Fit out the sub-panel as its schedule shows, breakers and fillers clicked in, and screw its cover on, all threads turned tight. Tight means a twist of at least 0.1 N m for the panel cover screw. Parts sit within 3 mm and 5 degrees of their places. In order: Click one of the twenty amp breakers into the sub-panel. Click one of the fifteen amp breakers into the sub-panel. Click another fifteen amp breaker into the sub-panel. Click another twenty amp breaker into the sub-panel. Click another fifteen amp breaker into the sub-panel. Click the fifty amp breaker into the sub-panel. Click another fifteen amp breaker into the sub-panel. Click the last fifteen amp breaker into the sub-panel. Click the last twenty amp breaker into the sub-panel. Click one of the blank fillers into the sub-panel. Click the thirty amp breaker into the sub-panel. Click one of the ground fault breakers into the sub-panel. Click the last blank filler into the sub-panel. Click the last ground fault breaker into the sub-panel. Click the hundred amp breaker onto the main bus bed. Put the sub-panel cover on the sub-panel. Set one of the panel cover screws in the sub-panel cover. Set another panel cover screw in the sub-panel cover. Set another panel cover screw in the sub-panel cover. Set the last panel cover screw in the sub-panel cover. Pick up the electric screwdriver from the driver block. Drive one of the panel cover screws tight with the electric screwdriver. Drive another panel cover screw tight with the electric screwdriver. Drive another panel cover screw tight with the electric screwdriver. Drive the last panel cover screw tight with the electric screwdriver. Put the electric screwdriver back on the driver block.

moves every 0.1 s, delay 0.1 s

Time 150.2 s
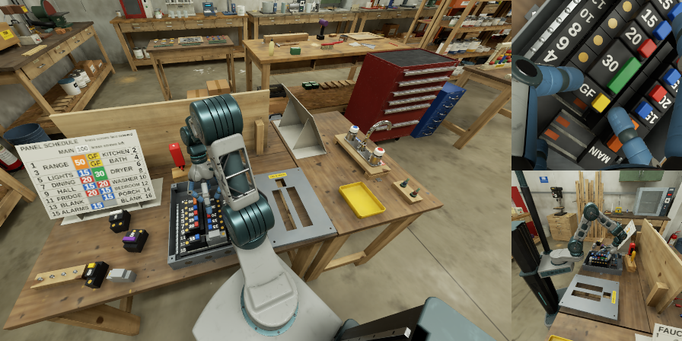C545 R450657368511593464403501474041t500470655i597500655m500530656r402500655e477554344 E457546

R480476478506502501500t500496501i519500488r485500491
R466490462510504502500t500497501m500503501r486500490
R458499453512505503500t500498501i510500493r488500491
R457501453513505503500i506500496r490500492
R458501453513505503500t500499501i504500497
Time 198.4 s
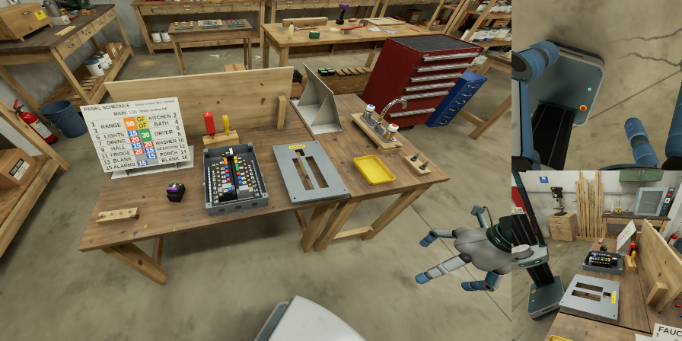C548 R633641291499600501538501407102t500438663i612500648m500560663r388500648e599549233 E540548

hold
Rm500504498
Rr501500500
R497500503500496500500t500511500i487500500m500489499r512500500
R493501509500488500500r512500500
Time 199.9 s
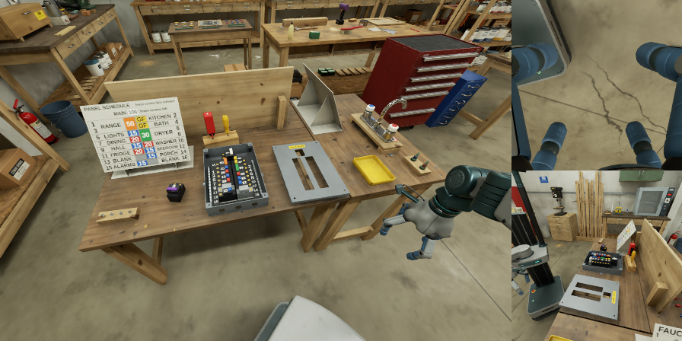C548 R615645313500600498599500485097t500441658i558500657m500557657r441500658e597551250 E540548

R479503526500466499500t500495500i508500500m500509500r492500500
R480503526500466500500i511500501m500512501
R479504525500466500500e494509520
R479504526500465499500
R479504525500465499500
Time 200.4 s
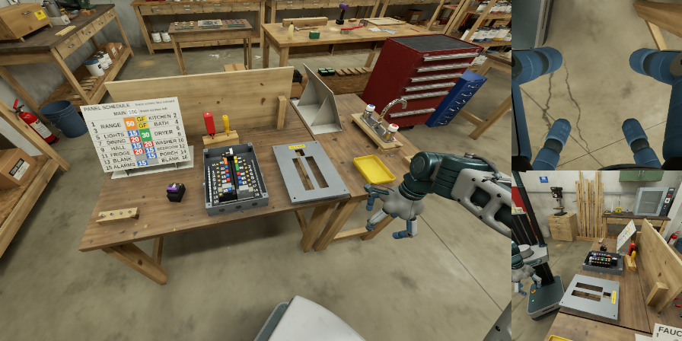C548 R604647327502600499589499546094t500443657i556500658m500556657r444500657e594554261 E540548

R479504526500466499500
R479504526500466500500
R479503526501466500500
R479503526501466500500
R480504526501466499500
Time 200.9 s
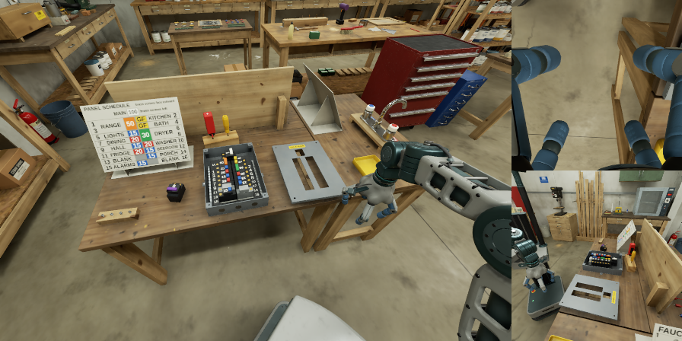C548 R593648341503600500544498590097t500442657i559500658m500558657r441500657e589558273 E540548

R480504526501466499500
R479504526501466500500
R479504525501466500500
R479504525501466500500e491511520
R479503526501466500500e491512520
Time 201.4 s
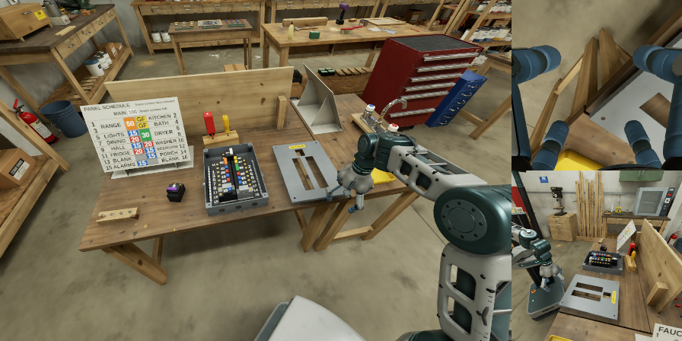C548 R582651355503600503483497598097t500442657i559500658m500558657r441500657e584562284 E540548

R480504526501465500500e491512521
R480505525501466500500e491513521
R480506524501468500500e491514520
R484511520501474500500
R490519513501483500500
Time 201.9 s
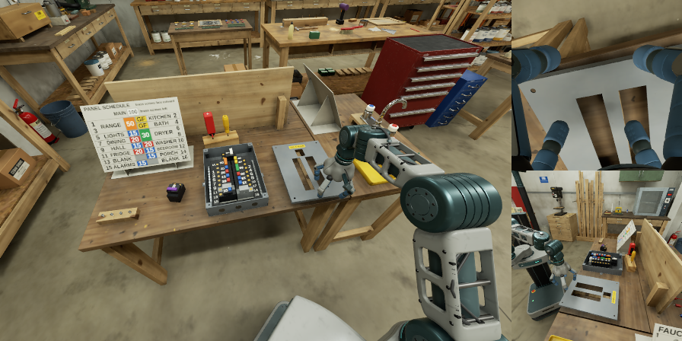C548 R573653367500600505433496574097t500442657i559500658m500558657r441500657e579569295 E540548

R495519506501491500500
hold
R500502500
hold
hold
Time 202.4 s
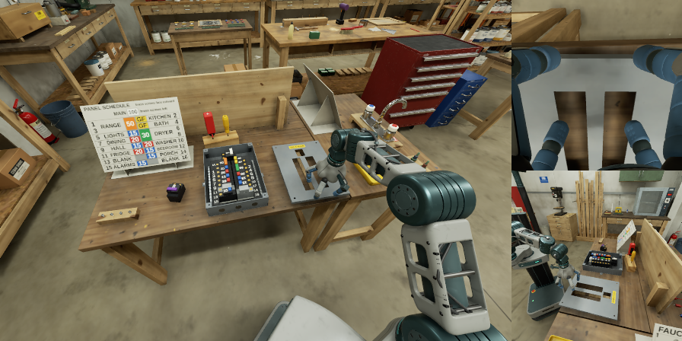C548 R568659372499600506418496557097t500442657i559500658m500558657r441500657e578573299 E540548

hold
R500510500
R501520500
R501525500
R501523500
R501520499
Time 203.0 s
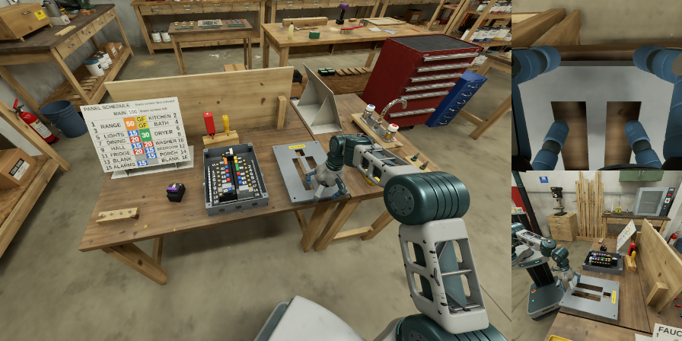C548 R569666372499600506418496557097t500442657i559500658m500558657r441500657e578575301 E540548

R501517499
R500510500
R500504500
hold
hold
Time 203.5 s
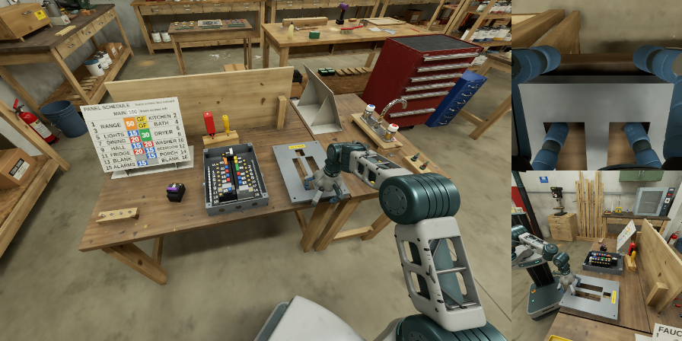C548 R569673372499600506418496557097t500442657i559500658m500558657r441500657e578578303 E540548

Rt500512500i488500500m500488500r512500500
hold
Rt500512500i488500500m500488500r512500500
Rt500512500i487500500m500488500r512500500
Rt500501500i498500500m500498500r501500500
Rt500507498i487500497m500487497r513500497
